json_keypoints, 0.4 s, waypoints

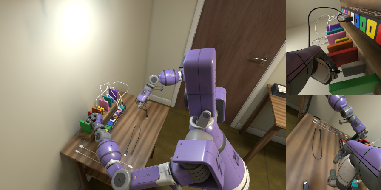R 462 -273 119, 2 3 -100, 34 94 4, 10, tips 17 30 106, 18 65 108, 6 43 74, -10 40 66. L 720 4 143, 95 -6 -30, 1 99 -17, 0, tips 14 -42 123, 23 -57 126, 5 -52 125, -10 -43 56. Base. Camera 177 598 1049, 24 -71 -66, -92 -38 8
{"right": {"points": [459.6, -277.2, 238.6, 456.5, -287.1, 118.2, 466.5, -259.3, 119.3], "thumb": [17.4, 29.6, 106.1], "index": [17.8, 64.8, 107.7], "middle": [6.2, 43.4, 74.1], "ring": [-9.9, 40.4, 65.6]}, "left": {"points": [606.1, 11.2, 179.3, 720.2, 14.1, 141.1, 720.1, -5.6, 144.5], "thumb": [14.2, -42.1, 122.6], "index": [22.6, -56.6, 125.9], "middle": [5.4, -52.3, 124.5], "ring": [-10.0, -42.8, 55.9]}, "base": [0.0, 0.0, 0.000]}

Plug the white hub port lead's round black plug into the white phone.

{"right": {"points": [460.9, -277.1, 238.4, 457.7, -287.1, 117.9, 467.8, -259.3, 119.0], "thumb": [17.5, 29.4, 106.4], "index": [17.9, 65.1, 107.7], "middle": [6.2, 43.6, 73.8], "ring": [-9.9, 41.0, 64.9]}, "left": {"points": [608.1, 16.6, 165.9, 721.5, 19.8, 125.7, 721.5, 0.0, 128.9], "thumb": [22.0, -80.8, 97.9], "index": [18.7, -30.8, 112.7], "middle": [4.8, -33.4, 112.4], "ring": [-9.9, -42.1, 56.5]}}
